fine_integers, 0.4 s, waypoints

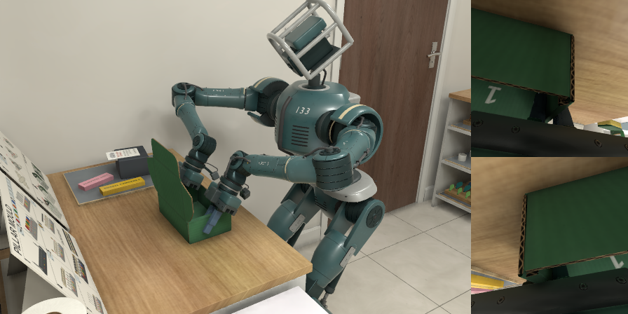R 502 -97 23, 56 0 -83, 0 100 0, 9. L 497 112 36, 59 -2 -81, 1 100 -2, 11. Base. Camera 979 1085 709, -47 -79 -39, -85 52 -1
50214,-9702,2310,45,25432,11,901,49738,11232,3600,20,25138,-241,1109,0,0,0

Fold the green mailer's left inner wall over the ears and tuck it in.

50396,-9757,1409,-83,25103,-22,0,50005,11389,3300,78,25181,14,433,-8,-6,0
